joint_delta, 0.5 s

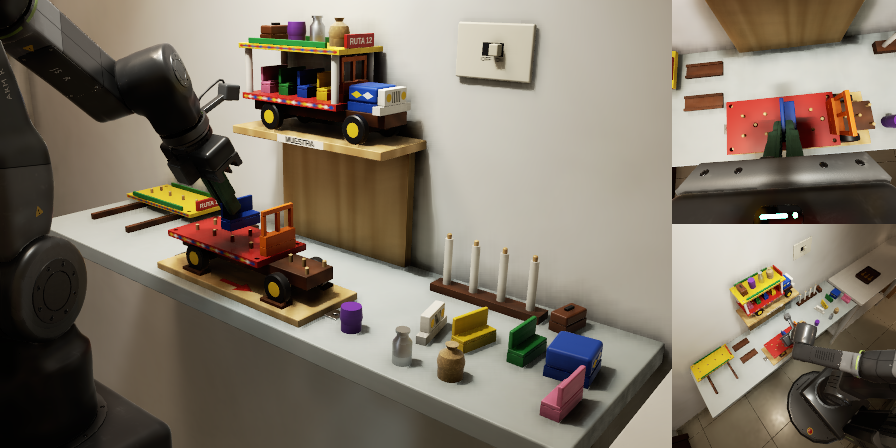R joints -22 -1 126 -23 30 41, 400 23 925, 49 -2 -87, -3 -100 0, 5. Torso joints 334. Base. Camera -253 -732 1222, 73 61 -32, 64 -77 1

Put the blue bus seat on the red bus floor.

R503519521472462531495 B500500500
